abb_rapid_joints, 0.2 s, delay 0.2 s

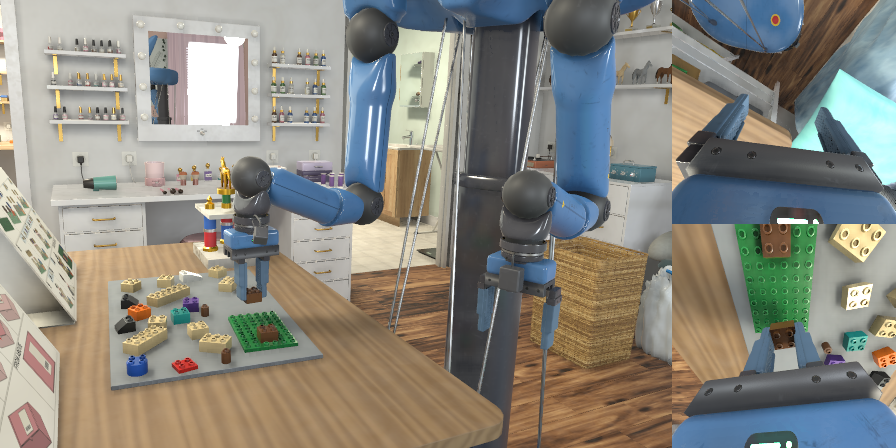R joints 5 -4 115 -1 -112 105, 400 -246 71, -1 -1 -100, 94 -35 0, 30. L joints 1 -29 136 0 -107 -1, 250 219 78, 0 0 -100, 0 100 0, 94. Torso joints 713. Base. Camera 1091 535 424, -75 -62 -20, -64 77 3
T_ROB_R: MoveAbsJ [5.0,-3.7,115.3,-0.6,-111.9,105.0], vmax, fine, tool0;
T_ROB_R: g_MoveTo 30.4;
T_ROB_L: MoveAbsJ [1.2,-29.1,136.5,0.0,-107.4,-1.2], vmax, fine, tool0;
T_ROB_L: g_MoveTo 94.0;
Set_torso [712.7];
Set_base [0.0,0.0,0.0];

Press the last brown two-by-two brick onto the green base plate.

T_ROB_R: MoveAbsJ [-1.0,-2.7,110.1,0.0,-107.5,120.0], vmax, fine, tool0;
T_ROB_R: g_MoveTo 1.2;
Set_base [0.0,0.1,0.0];
